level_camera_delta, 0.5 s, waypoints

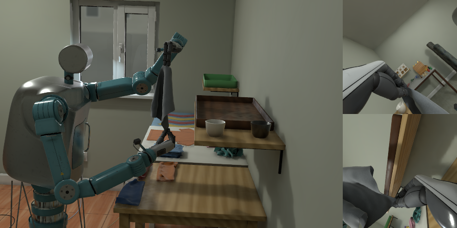R -3 442 1742, 6 -47 88, 100 1 -7, 0, tips 14 42 126, 20 51 126, 4 47 126. L -14 153 1756, -10 77 -63, 12 64 76, 0, tips 15 -35 126, 22 -47 125, 5 -46 124. Base. Camera 710, 1 21 98, 100 -4 0

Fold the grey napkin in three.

R497499500491496499500t503525490i499483493m500493496 L500506511500498502500t503473490i497515494m500504497
